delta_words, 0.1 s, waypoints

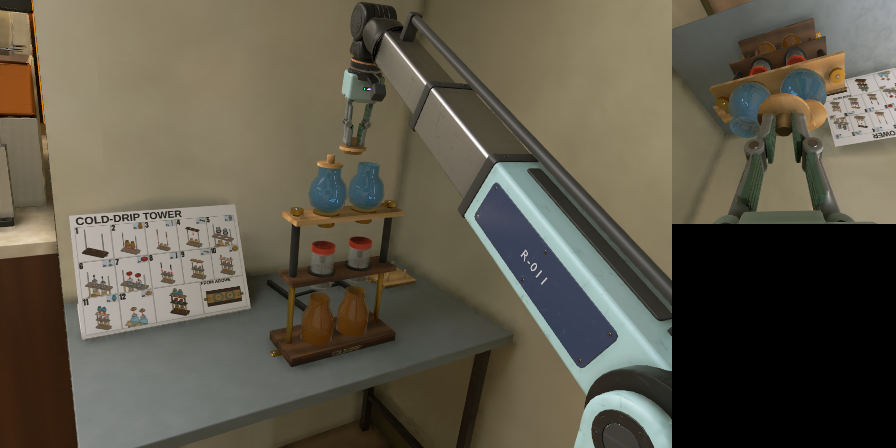R 52 145 1028, -6 98 16, -95 -1 -30, 16. Camera 1433, 3 32 95, 100 -9 0

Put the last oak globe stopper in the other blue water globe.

R right 32 down 11 away 54 ccw 1 close 16
